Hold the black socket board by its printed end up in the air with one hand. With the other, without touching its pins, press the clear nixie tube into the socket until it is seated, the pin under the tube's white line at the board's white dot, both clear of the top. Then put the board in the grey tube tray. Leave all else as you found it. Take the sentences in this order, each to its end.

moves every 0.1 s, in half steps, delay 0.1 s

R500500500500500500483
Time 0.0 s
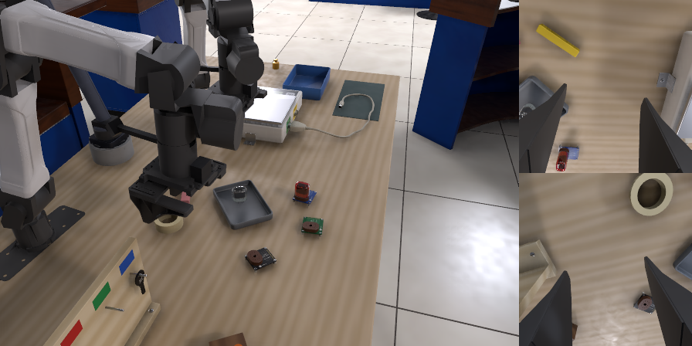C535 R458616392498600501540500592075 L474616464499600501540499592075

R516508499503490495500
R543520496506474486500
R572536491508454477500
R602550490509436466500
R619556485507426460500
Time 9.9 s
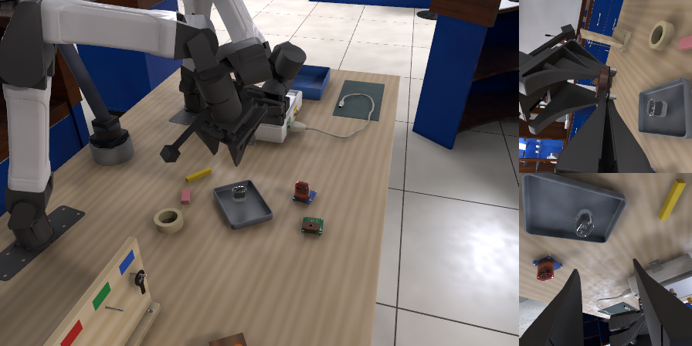C535 R484615430521589540420492559054 L480604452461513409497599515001

R509544495481570527500 L481492539495500504500
R509546495478574523500 L489496520
R510542497479570519500 L497496509
R508536498481560514500
R506530498484548509500
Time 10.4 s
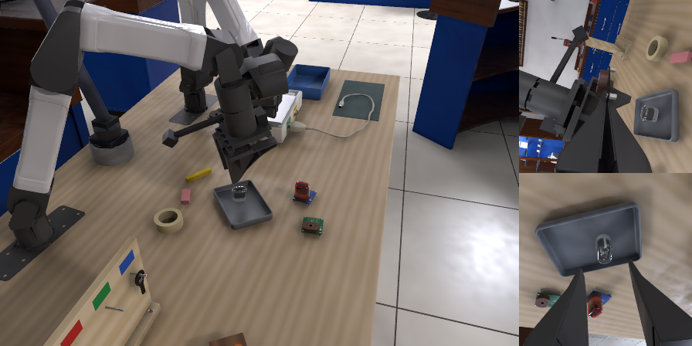C535 R486625429519597514465494593045 L477603459461510409495599513001

R503524497487536506500
R502518499492524502500
R502510499496512501500
hold
hold
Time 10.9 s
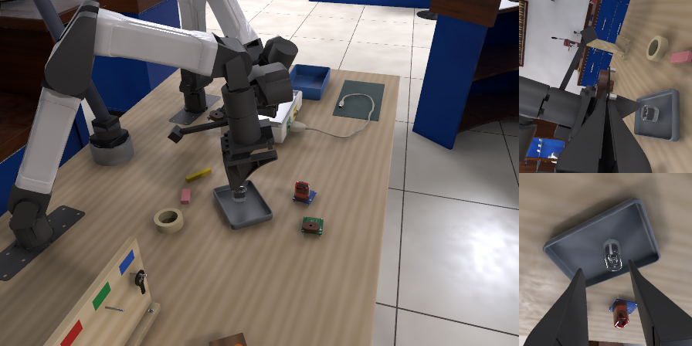C535 R487628429518598503487499599045 L477603459461510409495599513001

R506518507498496499500
R512534511497494497500
R514544511497494497500
R510544505
R509536502498498501500
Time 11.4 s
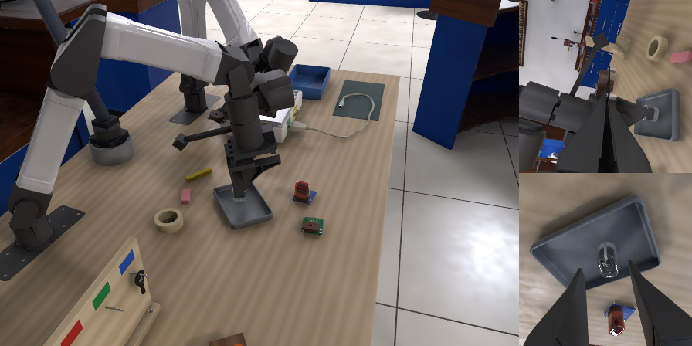C535 R489635431520598502484501599045 L477603459461510409495599513001

R506526500
R502516501
hold
R498508499
R498508499498498501470
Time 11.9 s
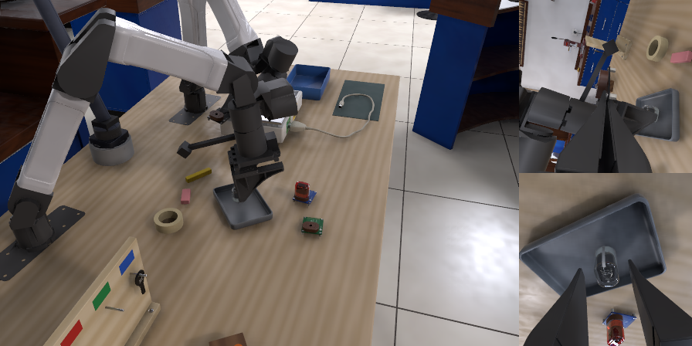C535 R490637431520598502484501599045 L477603459461510409495599513001

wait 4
R499504498498500501493
hold
hold
R501476502
R500448500498496501500
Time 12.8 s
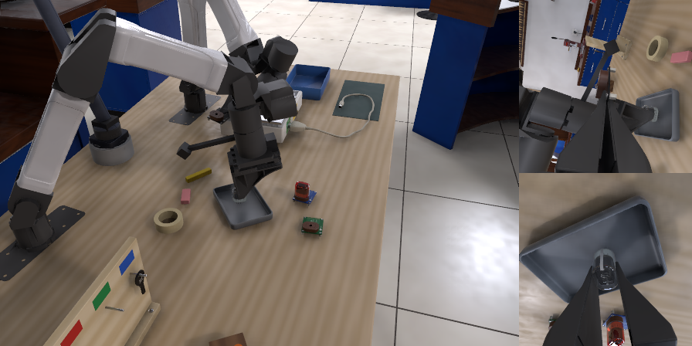C535 R490637431519598502483501599020 L477603459461510409495599513001

R491416497494478502500
R477402494490456501500
R465406494485432500500
R456420492481416499500
R452440492480408502500
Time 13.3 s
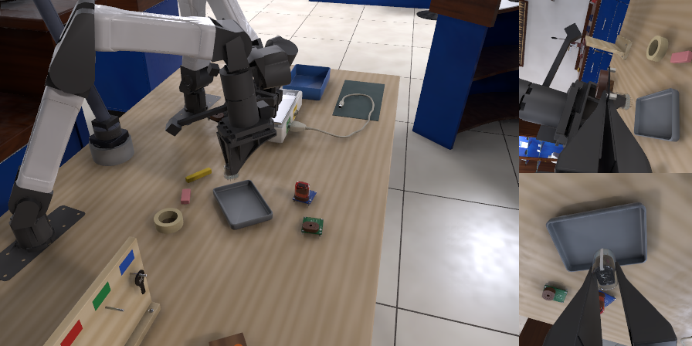C535 R485620430517599501453507588020 L477603459461510409495599513001

R453452491480406502500
R451460490480406504500
R448462488480406504500 L498498499499504498500
R448464488480406504500 L489508476494514495500
R450466488480406504500 L482518447489528491500
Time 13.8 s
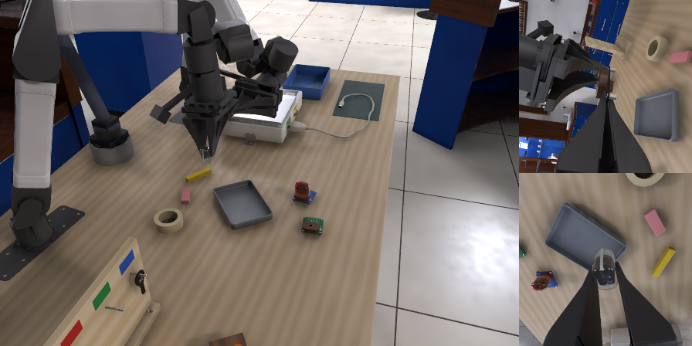C535 R474610428514599497405515529020 L477603458459510409495599513001

R451468490480408504500 L469534411478542484500
R454470493482412503500 L459542393470550476500
R462480499486422502500 L454542397465548473500
R470490505490438501500 L457538413467540474500
R483506512492462500500 L465534433473530479500
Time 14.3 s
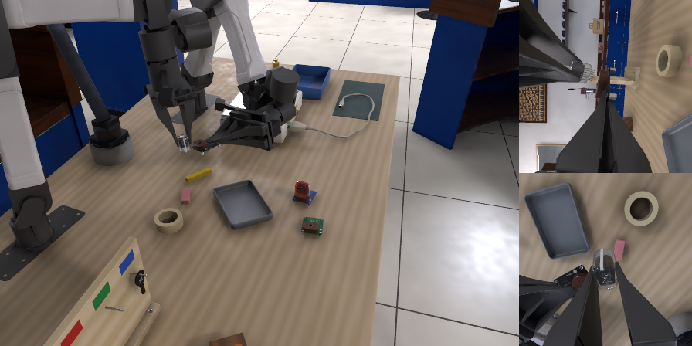C535 R464603427515599495409511460020 L469610437433501425513599490001

R493514517 L472528450479522485500
R500514513 L484518474489512493500
hold
L497504497
hold
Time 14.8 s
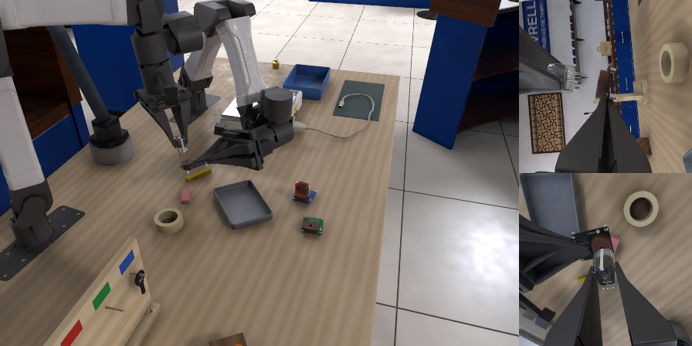C535 R462606430515599494414510449020 L465614429425499433520595476001

hold
R504508499501496498500
R506516498501494498500
R506516498503494497500
R506512498503496497500
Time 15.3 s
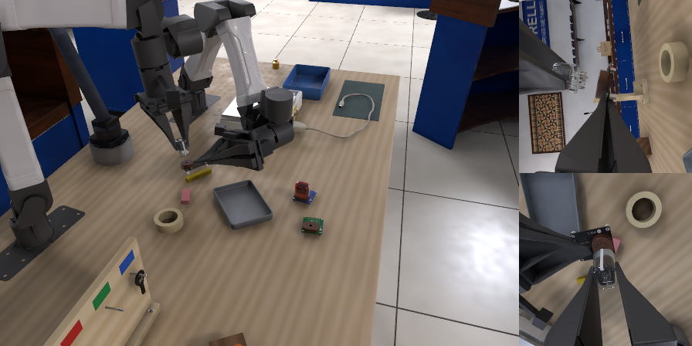C535 R463608430516599495416511447020 L465614429425499433520595476001

R503508497
R502506499
R498506501
R499506502
R499508502
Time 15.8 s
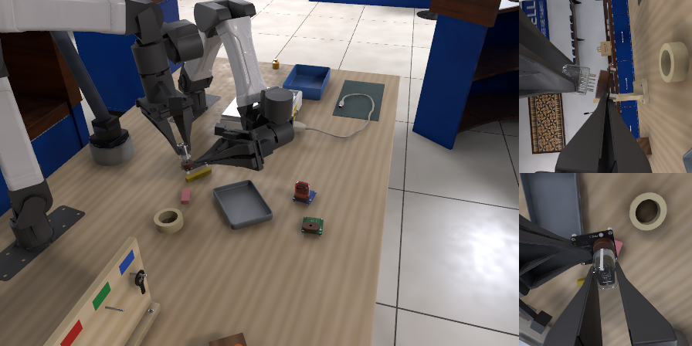C535 R463610430517598496417512446020 L465614429425499433520595476001

R499508502500500500500
hold
R496504501501500502500
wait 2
R493514498497502505500 L496488501495504497500
R491524492496502507500 L495472504493506496500
R486536489493502512500 L492460507489510493500
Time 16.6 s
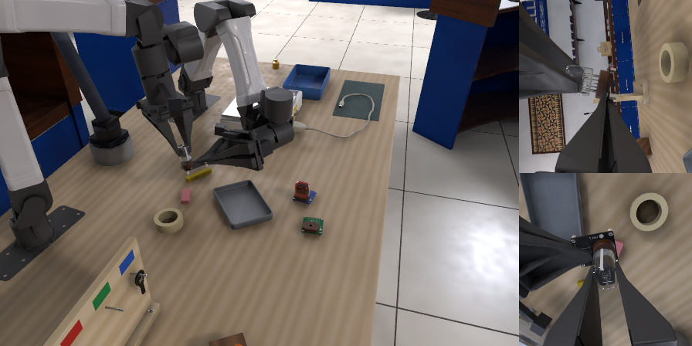C535 R463610430517598496416512447020 L465614429425499434520595476001

R481548487493502517500 L486446510487512491500
R476560482490502522500 L481432514481516487500
R473568479487504527500 L476418518476520484500
R468572476486504529500 L473410521474522483500
R465574475486504529500 L471404523471522481500
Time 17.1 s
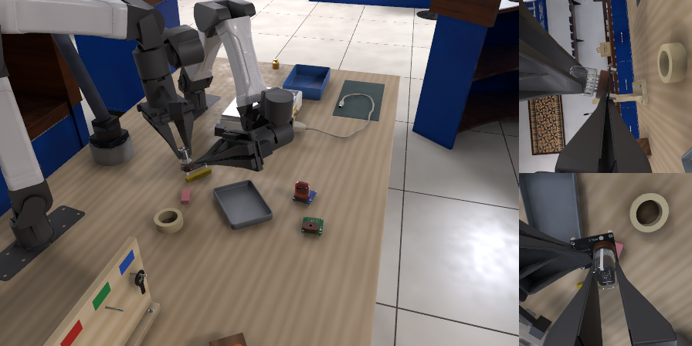C535 R463612429516599495416512448020 L465614429425499434520595475001

R465574475
hold
hold
R476550482490502522500 L480426516479518487500
R486530488494502514500 L487450512487512491500
R492514494496500507500 L493470506492508494500
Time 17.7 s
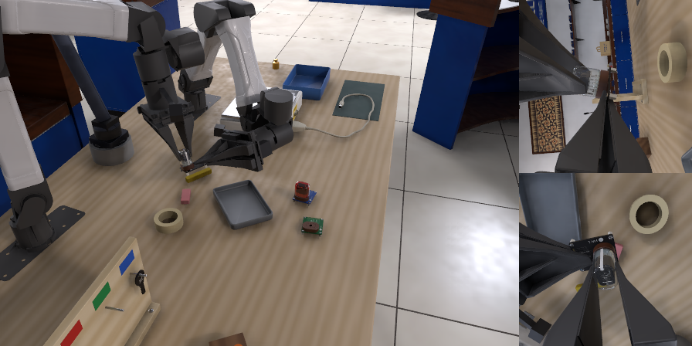C535 R463613429517598494416511447020 L465614429425499433520595476001

R498500501499500502500 L497486505498504499500
R501494502500500500500 L501490502498502501500
R502492501502500499500 L500494500500502500521
R502494501
hold
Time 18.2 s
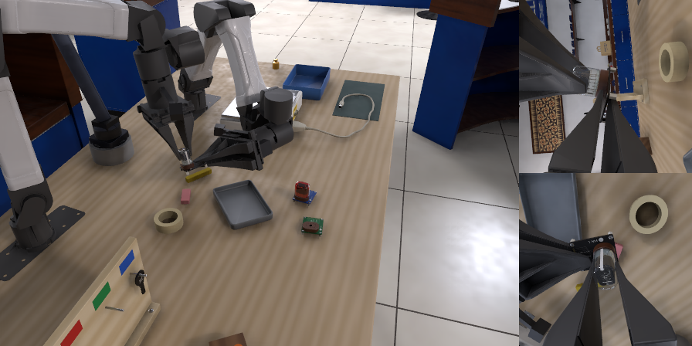C535 R464612429517598495416512447020 L465614429426499433520595476022

L499498502501502502500
L503498503
L517494516501500502500
R498498499 L537492533506494505500
R481502485 L548480561519480513500
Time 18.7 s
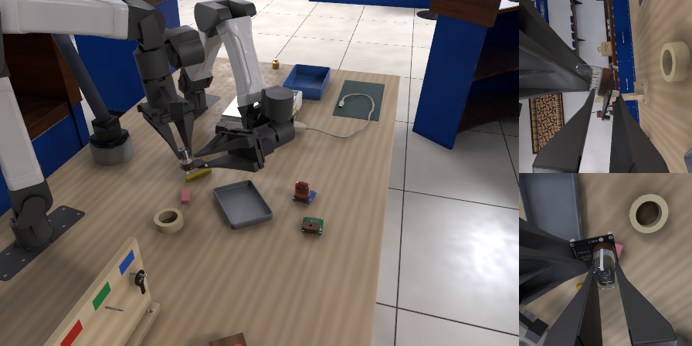C535 R464612429517598495416512447020 L467614430426499433519595477022

R471512473501504504500 L544466585530470524500
R506526479507510515500 L532456599536462529500
R561540494512518526500 L521456598533458528500
R603548511518518526500 L511468584528462523500
R616552517521516521500 L508478567522468518500
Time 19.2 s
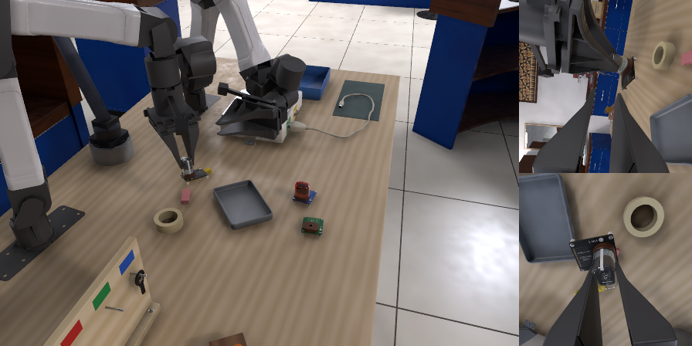C535 R468617426507600499411505454020 L476605450447505416504600503022

R603550515519512515500 L506488548517474514500
R584550510518510511500 L504488534511482507500
R554552505512506507500 L501494518505490503500
R530554502 L502494508500494500500
R513548500
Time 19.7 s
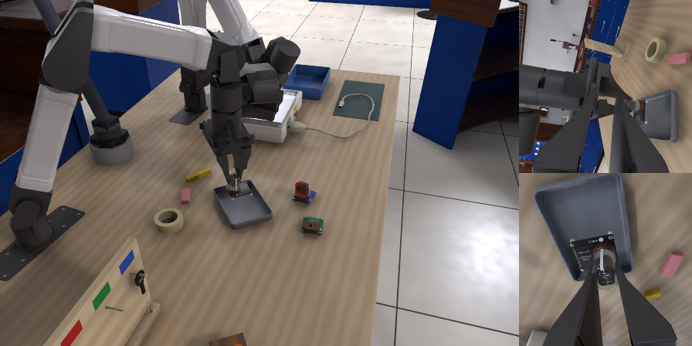C535 R487629429498599513408503462020 L477603459459510409495599513022

R504540499501500502500
R499532498
R499524498
hold
hold
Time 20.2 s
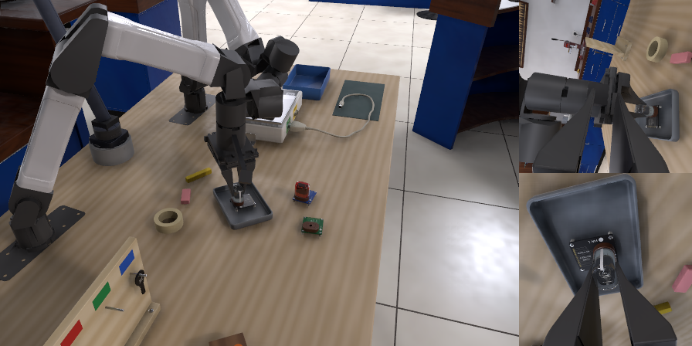C535 R488635429498599513408503462020 L477603459460510409495599513022

R500500500500500500500
hold
hold
hold
R500502500500500500527
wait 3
R499500498
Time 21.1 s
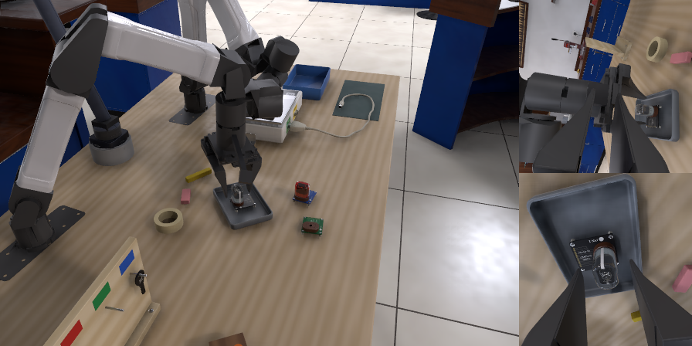C535 R488635429498599513408503462047 L477603459460510409495599513022

R499484496501500502500
R499462496
R500438494
R502424493
R503426495
R503440497
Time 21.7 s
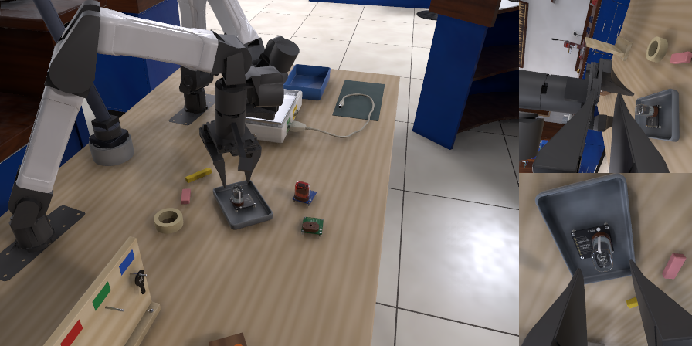C535 R488626428496599513408501462047 L477603459460510409495599513022

R501460498
hold
hold
hold
hold
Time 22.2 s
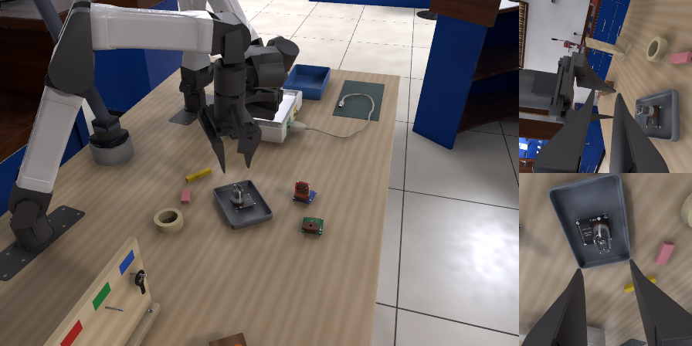C535 R488619428496599513408502462047 L477603459460510409495599513022

hold
hold
hold
hold
hold
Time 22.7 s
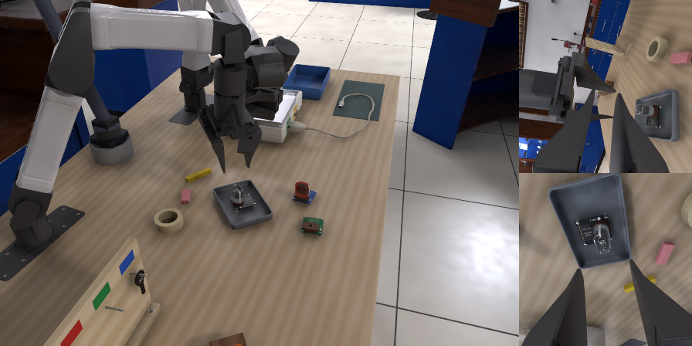C535 R488619428497599513408502462047 L477603459460510409495599513022

hold
hold
hold
hold
hold
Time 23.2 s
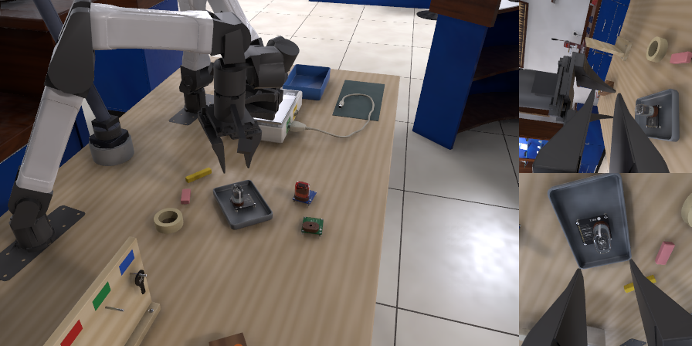C535 R488619428497599513408502462047 L477603459460510409495599513022

done
